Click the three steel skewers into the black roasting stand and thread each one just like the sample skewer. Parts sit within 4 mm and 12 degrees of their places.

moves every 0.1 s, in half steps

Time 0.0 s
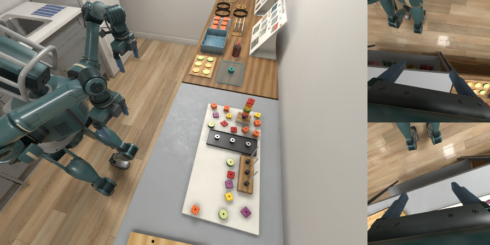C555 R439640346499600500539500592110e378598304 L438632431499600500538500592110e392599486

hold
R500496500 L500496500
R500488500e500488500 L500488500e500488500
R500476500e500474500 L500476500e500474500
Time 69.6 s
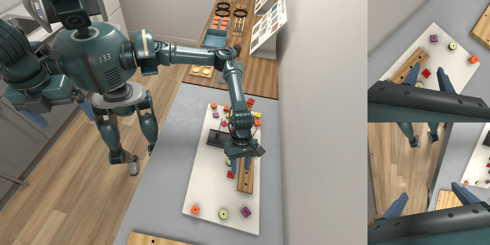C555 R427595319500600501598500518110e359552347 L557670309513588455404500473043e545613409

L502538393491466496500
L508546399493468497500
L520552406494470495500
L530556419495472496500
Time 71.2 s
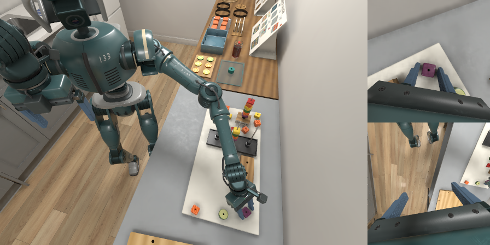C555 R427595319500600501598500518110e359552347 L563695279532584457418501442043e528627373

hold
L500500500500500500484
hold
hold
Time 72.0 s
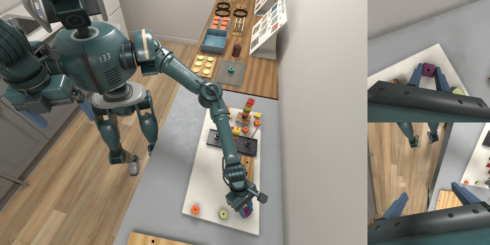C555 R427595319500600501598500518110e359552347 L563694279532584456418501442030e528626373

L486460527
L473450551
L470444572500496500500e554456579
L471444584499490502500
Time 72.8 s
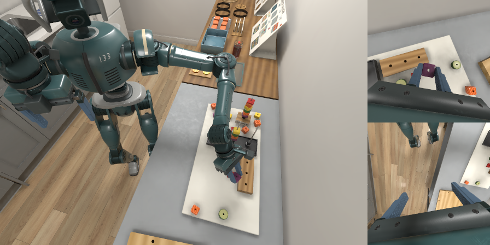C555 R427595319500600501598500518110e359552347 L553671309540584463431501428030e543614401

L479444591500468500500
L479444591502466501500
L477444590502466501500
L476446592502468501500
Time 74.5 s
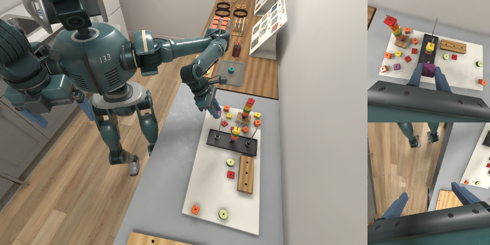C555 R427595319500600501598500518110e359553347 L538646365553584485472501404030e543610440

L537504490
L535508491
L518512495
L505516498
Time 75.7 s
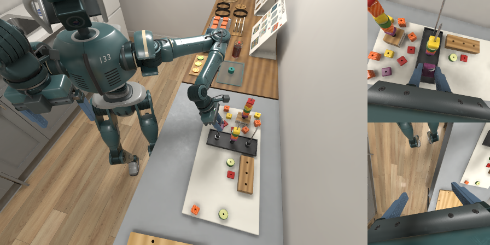C555 R427595319500600501598500518110e359553347 L544670363553584486472501404030e543609440

L500582500
L499556502
L498528499500500500518
hold
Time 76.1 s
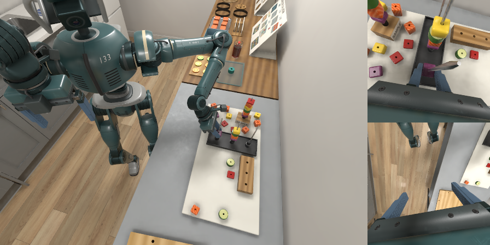C555 R427595319500600501598500518110e359553347 L544682363553584485472501404030e544610436

hold
hold
hold
hold
L489472504
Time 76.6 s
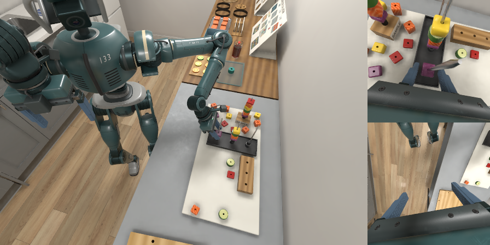C555 R427595319500600501598500518110e359553347 L544683363553584486472501404048e544610436

L480444511499498502500
L472428527500490504500
L473432545503482508496
L489466574503474512500
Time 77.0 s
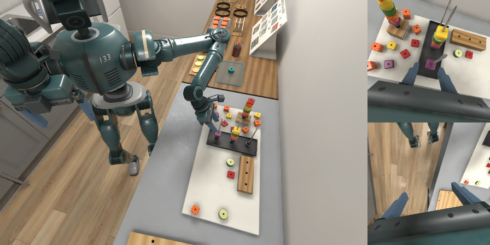C555 R427595319500600501598500518110e359553347 L539670368551585489478501402047e542609442

L505508596502468516500
L516538606503466519500e458484593
L519550603502468516500e453486589
L525556595501472513500
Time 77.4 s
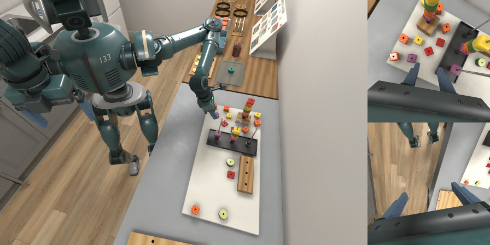C555 R427595319500600501598500518110e359553347 L541675389542591501501500400044e534605460

L526558584500480509500
L521554556500490504500
L517544525
L510524507
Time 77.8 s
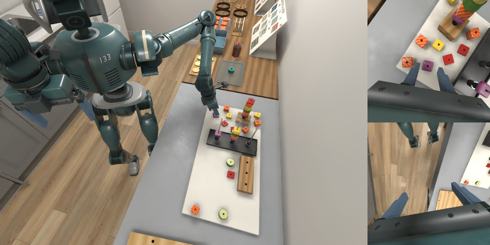C555 R427595319500600501598500518110e359553347 L545685401538593504510500401044e529602467

L504508502502500501500
hold
hold
L501522498
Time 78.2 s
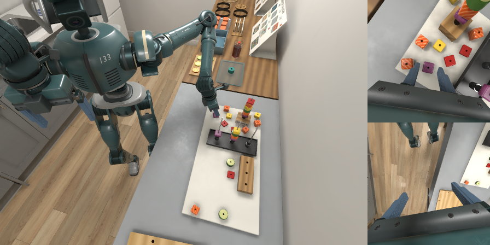C555 R427595319500600501598500518110e359553347 L546687402537593505510501401044e529602466

L501544498
L501544498
L500528500498502499500
L497512501
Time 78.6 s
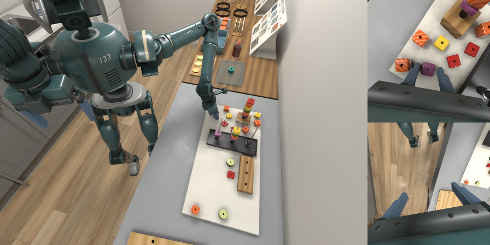C555 R427595318500600501598500518110e359553347 L546695401538593504510501400044e532603462

L498504499
hold
L500500500500500500483
hold
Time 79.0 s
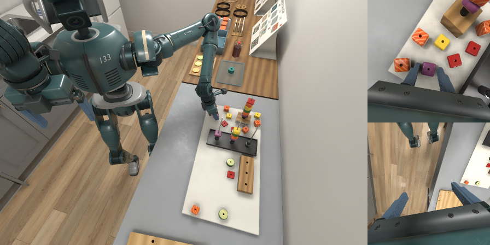C555 R427595319500600501598500518110e359553347 L546695401538592504509500400044e532603462

hold
hold
L500498500
L500488500
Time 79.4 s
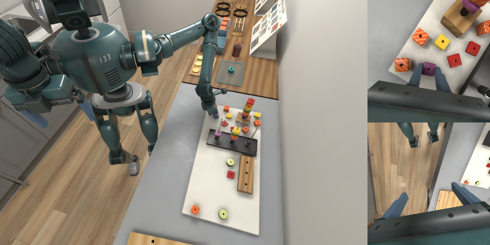C555 R427595319500600501598500518110e359553347 L546695401538592504509500400030e532603462

L501474498500496500497
L504444495500486500497e487504518
L508420486499472502497
L518414471499464502500
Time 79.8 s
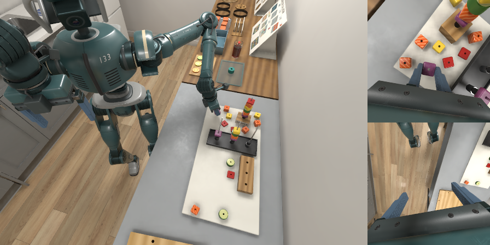C555 R427595319500600501598500518110e359552347 L547684400537593507519500402030e530604465

L527422455502462501500
L534430445502460501497
L535438441500460500497
L535442441501460498497
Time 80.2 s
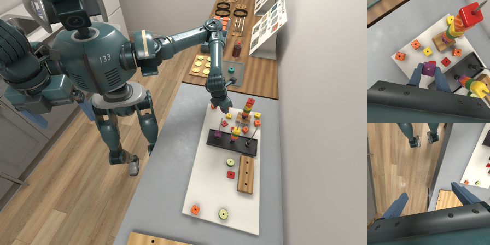C555 R427595318500600501598500518110e359552347 L553669390533593517546500411030e537607455

L535446441501460498500
L535448441500460500497
L535448441500460500497
L536450439500460500497
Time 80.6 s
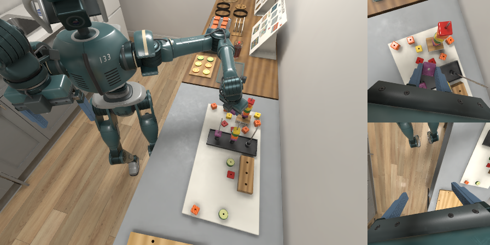C555 R427595319500600501598500518110e359552347 L561658378527593526569501428030e543609438

L534454439500462500497
L528466453501472498500
L518480469501482498500
Re500502500 L514488478499488497497e502490470
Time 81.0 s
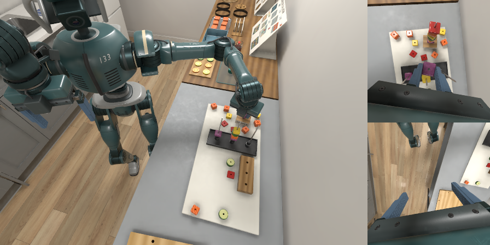C555 R427595318500600501598500518110e359552347 L566651367520592532583501445030e545610424

L513488480498488499497e501486474
L515484476498486499497e497482472
L514486478501488498497e499482469
L520488465501484498497e496478454
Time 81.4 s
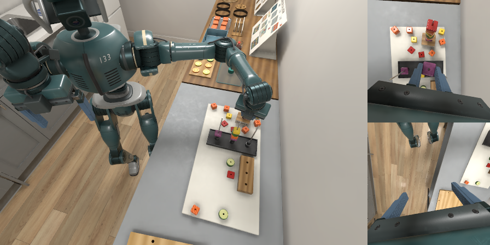C555 R427595319500600501598500518110e359553347 L569648363518592533588500452030e545607418

L536488439500472500497e490474419
L541492429500468500500e483472400
L534500439500476500500
L522500462499486497500
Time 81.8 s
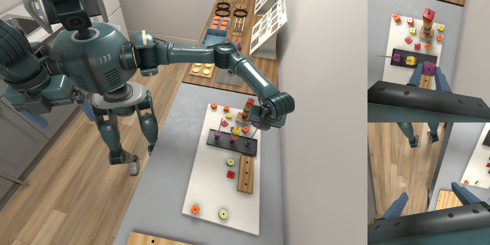C555 R427595318500600501598500518110e359553347 L577646351511592537595501470030e543602400

L509502484
hold
hold
hold
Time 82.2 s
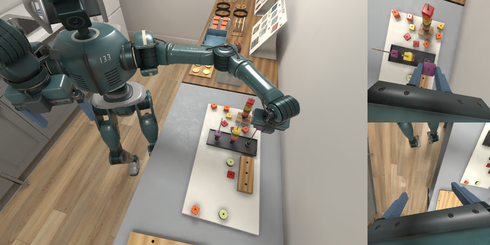C555 R427595319500600501598500518110e359553347 L578646349511592537596499472030e542601398

L504502515
L509506528501500503500
L508510526
L504512515
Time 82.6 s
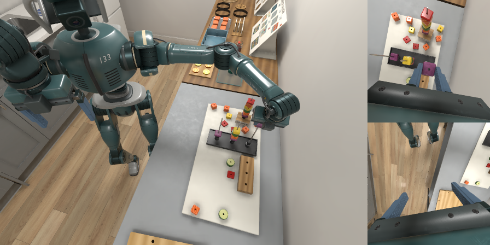C555 R427595319500600501598500518110e359553347 L579647352510592537596500472030e543602401

L500516504
L501520503
L500528500
L500536500
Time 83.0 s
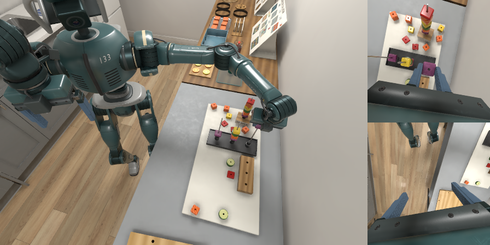C555 R427595319500600501598500518110e359553347 L579652354510592537596501472030e543604402

L500554500
L500574500
L500586500
L501588498
